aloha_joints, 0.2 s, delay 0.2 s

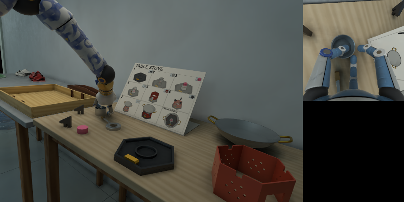R joints 23 59 -4 79 68 39 -19, 694 -163 31, 55 32 -77, 51 -86 0, 25, tips 0 -21 147, 18 10 146, -18 10 146. Torso joints 534. Base. Camera -41 -653 312, 92 32 -24, 35 -93 10
[0.410, 1.027, -0.076, 1.371, 1.181, 0.674, -0.337, 0.18, 0.000, -0.021, 0.147, 0.018, 0.010, 0.146, -0.018, 0.010, 0.146, 0.534, 0.000, 0.000, 0.000]

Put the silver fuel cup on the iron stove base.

[0.410, 1.030, -0.072, 1.371, 1.186, 0.668, -0.342, 0.13, 0.000, -0.015, 0.146, 0.014, 0.008, 0.146, -0.014, 0.008, 0.146, 0.534, 0.000, 0.000, 0.000]
